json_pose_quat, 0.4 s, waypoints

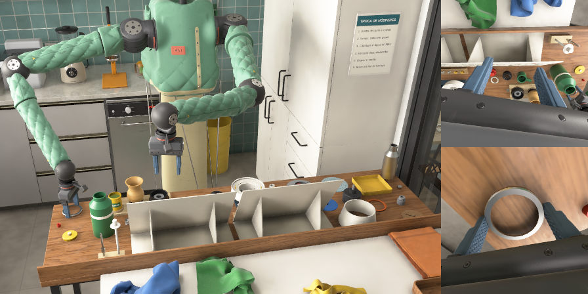R 479 -605 815, 0 0 -100, 94 -35 0, 85. L 918 -211 1233, 0 0 -100, -27 -96 0, 64. Base. Camera 2303 -352 2081, -85 20 -48, 23 97 1
{"right": {"position": [0.479, -0.605, 0.815], "rotation": [0.002, -0.822, -0.570, 0.000], "gripper": 0.085}, "left": {"position": [0.918, -0.211, 1.233], "rotation": [0.000, 0.991, -0.135, -0.002], "gripper": 0.064}, "base": [0.000, 0.000, 0.000]}

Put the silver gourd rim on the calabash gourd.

{"right": {"position": [0.486, -0.504, 0.909], "rotation": [0.001, -0.930, -0.368, -0.002], "gripper": 0.075}, "left": {"position": [0.918, -0.210, 1.232]}}
